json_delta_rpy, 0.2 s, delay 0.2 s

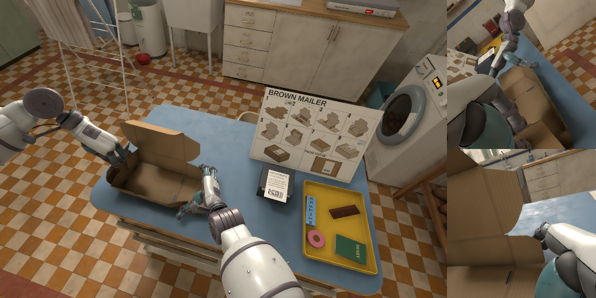R 750 -107 26, 3 74 -67, 100 -5 -1, 119, tips 21 -44 130, 30 160 131, 6 160 132. L 730 150 126, 7 0 -100, -4 100 0, 0, tips 22 -49 152, 30 -66 154, 6 -68 155. Base. Camera 443 -298 730, 60 14 -79, 28 -96 5

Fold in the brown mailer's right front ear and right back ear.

{}
